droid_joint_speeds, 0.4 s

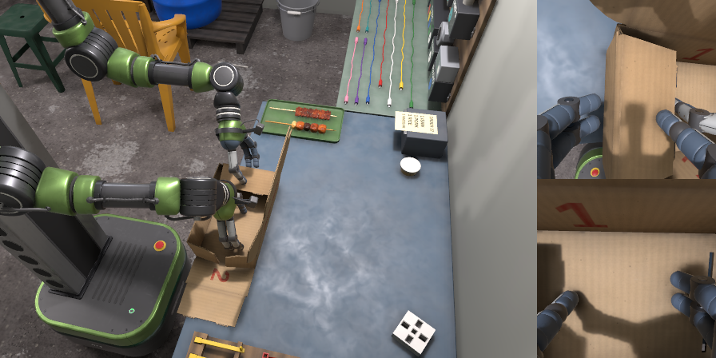R joints -15 15 67 39 -68 85, 575 -29 801, 23 -1 -97, 9 -100 3, 89, tips 0 -56 146, 12 50 147, -12 51 146. L joints 2 6 83 55 -80 72, 564 117 852, 33 -23 -92, -8 -97 22, 53, tips 0 38 146, 12 -33 147, -12 -33 147. Torso joints 712. Base. Camera 798 -524 1684, -16 59 -79, 97 22 -4

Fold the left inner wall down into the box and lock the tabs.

[0.00, -0.02, 0.09, -0.02, -0.05, 0.05, 0.10, 0.000, -0.038, -0.003, 0.000, 0.035, -0.001, 0.000, 0.043, -0.002, 0.00, 0.00, 0.00, 0.00, 0.00, -0.01, 0.71, 0.000, -0.007, 0.000, 0.000, 0.000, 0.000, 0.000, 0.000, 0.000, 0.004, 0.001, 0.000, 0.000]
